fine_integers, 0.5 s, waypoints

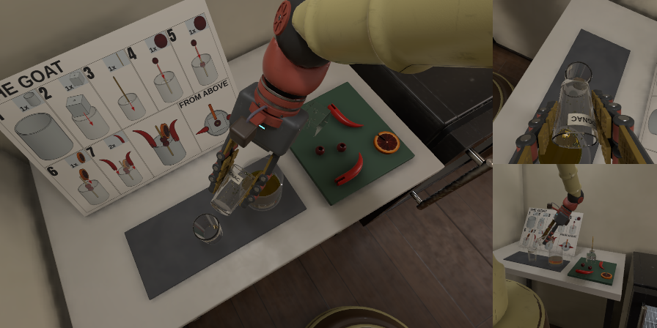R 547 290 130, -27 46 -85, 73 67 14, 45. Camera 366 274 610, 41 -3 -91, -21 -97 -7
54673,28961,13021,-10150,-24552,-4715,4497

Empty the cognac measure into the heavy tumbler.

54017,30449,13514,-9938,-28376,-2938,3757
